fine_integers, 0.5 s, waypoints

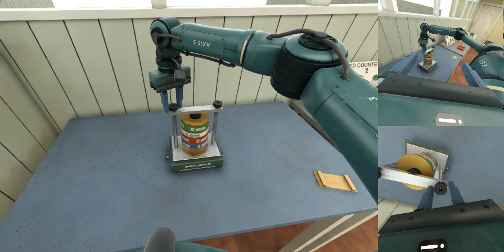R 564 -22 254, 0 -1 -100, -46 89 -1, 38. L 239 271 491, 50 -85 -16, -86 -50 -3, 110. Base. Head -8 40. Camera 113 -12 547, 76 -11 -64, -14 -99 0
56414,-2249,25418,7482,-30479,132,3770,23876,27086,49118,17270,-10285,14985,11000,0,0,0,-1386,6995

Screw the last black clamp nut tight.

56417,-2147,25444,7208,-30567,154,1470,23881,27079,49114,17270,-10285,14984,11000,12,-10,0,-1383,6994
